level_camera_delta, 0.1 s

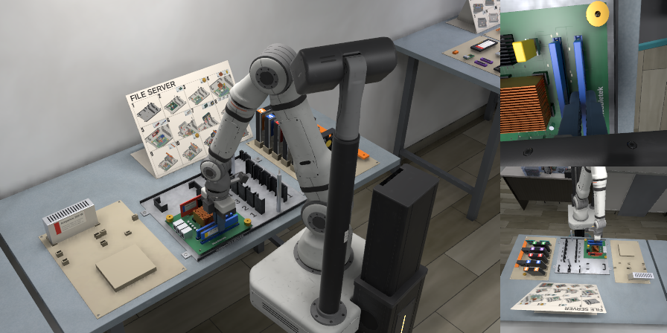R -106 1164 1283, 0 100 0, 62 0 -79, 5. Base. Camera 1208, -1 59 80, 100 1 0

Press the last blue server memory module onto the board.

R500510500500500500498 B500500500
